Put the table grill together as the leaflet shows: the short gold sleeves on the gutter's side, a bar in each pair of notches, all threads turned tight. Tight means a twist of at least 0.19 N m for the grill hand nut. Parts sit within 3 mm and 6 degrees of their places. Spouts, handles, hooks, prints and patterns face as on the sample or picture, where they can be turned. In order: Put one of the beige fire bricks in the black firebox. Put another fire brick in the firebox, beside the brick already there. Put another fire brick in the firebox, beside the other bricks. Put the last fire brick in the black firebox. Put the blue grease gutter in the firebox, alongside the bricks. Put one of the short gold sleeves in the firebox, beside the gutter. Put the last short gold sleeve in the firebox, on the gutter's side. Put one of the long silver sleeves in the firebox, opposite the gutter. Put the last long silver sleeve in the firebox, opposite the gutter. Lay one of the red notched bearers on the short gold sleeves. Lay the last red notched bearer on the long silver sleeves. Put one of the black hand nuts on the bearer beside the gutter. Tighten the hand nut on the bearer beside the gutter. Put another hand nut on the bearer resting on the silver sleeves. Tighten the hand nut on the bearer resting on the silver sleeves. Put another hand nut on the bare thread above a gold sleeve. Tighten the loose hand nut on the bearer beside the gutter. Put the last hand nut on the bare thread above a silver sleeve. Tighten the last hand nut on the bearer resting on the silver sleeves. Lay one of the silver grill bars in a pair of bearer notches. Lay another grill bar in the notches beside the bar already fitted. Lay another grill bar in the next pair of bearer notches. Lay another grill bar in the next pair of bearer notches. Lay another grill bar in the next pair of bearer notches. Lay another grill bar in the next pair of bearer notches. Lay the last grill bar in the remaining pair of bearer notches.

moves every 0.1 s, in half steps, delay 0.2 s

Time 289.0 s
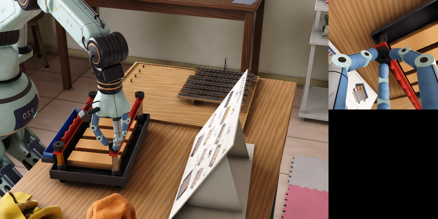C529 R466666507500600500463500593022t500481647i517510647m484510647e412587573

R500504500500614500500t500505499i493497498m507495497
R498504499500612500500t500504499i492497497m508494496
R498504499500614500500t500505498i491496496m509494495
R498506499502614501500t500506497i490495495m511493494
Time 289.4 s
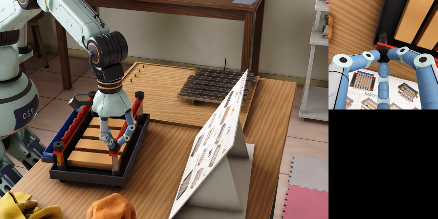C529 R466666507501600500548500587015t500486645i515508645m487508646e412587573

R500506500502614501500t500507497i489495495m512492494
R499506502500612500500t500507496i488494494m513492493
R499506502500612500500t500508496i487493493m514491492
R499506502502612501500m513492492
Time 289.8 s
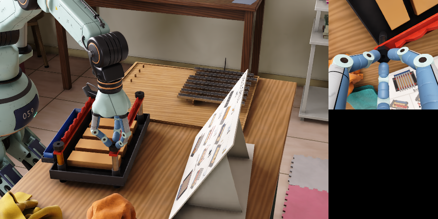C529 R466666507500600500598500522015t500486645i515508646m487509646e412587573

R499506502502612501500i488494494m513492493
R499506502500612500500
R499506502500614500500
R499504502501614498500m512492493
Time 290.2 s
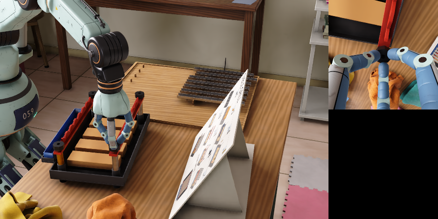C529 R466666507500600500582500443015t500486645i515508646m487509646e413587573

R499506502501612498500t500507497
R502506501500614500500
R502506501502614501500
R502506501500614500500
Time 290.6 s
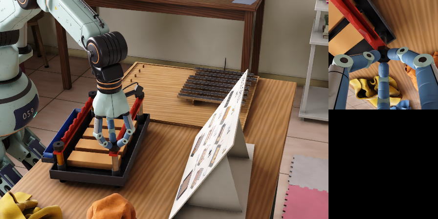C529 R466666507500600500523499403015t500486645i516507646m487509646e412586573

R502506501500612500500
R502506501500614500500i489495495
R502506501500614500500
R502506501500614500500t500506497m511492494
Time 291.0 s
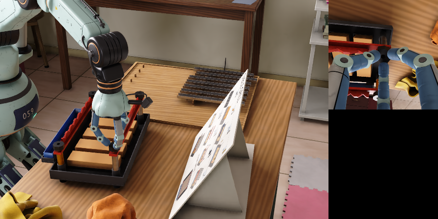C529 R466666507500600500435500424015t500486645i516508646m487509646e412587573

R501506498500614500500
R501506498500614500500m511493494
R501506498498614499500m511493494
R501506498498606499500
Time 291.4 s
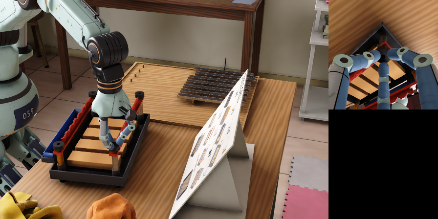C529 R466666507500600500400500497015t500486645i515507646m487509646e412587573

R501506498500568500500
hold
hold
hold
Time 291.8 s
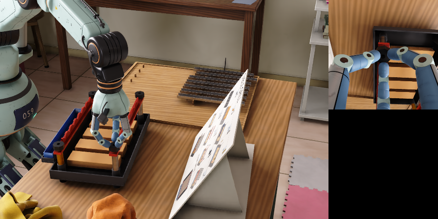C529 R466666507500600500421500562015t500486645i515507646m487509646e412587573

R501500498t500505498i491496496m509494495
R501496498500494500500t500500499i496499498m503497497
R501496498500454500500t500494501i502502500m497501500
R500496500500412500500t500492501i504503500m494502500
R500498500500392500500i505503501m494503501
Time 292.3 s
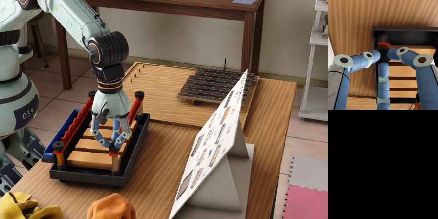C529 R466666507500600500421500562015t500486645i515508646m487509646e412587573

R500500500500390500500i503502501m496502501
R500500500500390500500
R500500500500388500500
R500500500500388500500
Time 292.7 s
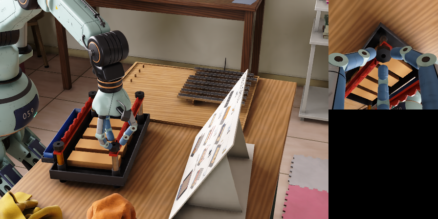C529 R466666507500600500400500494028t500478646i519511646m481511646e412587573

R498500499500388500500
R498500499502390501500
R500500500502388501500
R502502501500388500500
